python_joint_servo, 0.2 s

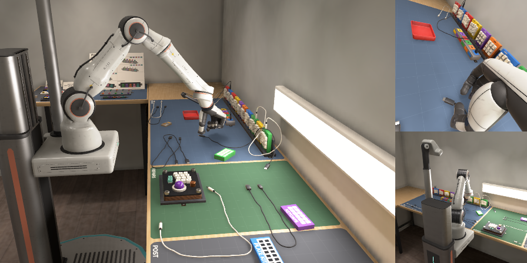R joints -18 35 103 -105 -33 106, 610 312 25, -14 13 -98, 67 74 0, 10, tips 25 44 155, 25 90 157, 9 61 105, -14 57 94, -31 55 84. Torso joints 498. Base. Camera 350 -1356 659, 12 93 -35, 99 -13 1
arm.servo_j([-0.311, 0.606, 1.805, -1.833, -0.573, 1.842])
arm.gripper.move(0.010)
arm.move_thumb(0.025, 0.044, 0.155)
arm.move_index(0.025, 0.090, 0.157)
arm.move_middle(0.009, 0.061, 0.105)
arm.move_ring(-0.014, 0.057, 0.094)
arm.move_little(-0.031, 0.055, 0.084)
torso.move(0.498)
base.move(0.000, 0.000, 0.000)

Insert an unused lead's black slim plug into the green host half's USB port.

arm.servo_j([-0.322, 0.617, 1.798, -1.873, -0.583, 1.876])
arm.move_middle(0.009, 0.061, 0.106)
arm.move_ring(-0.014, 0.057, 0.093)
arm.move_little(-0.030, 0.055, 0.084)
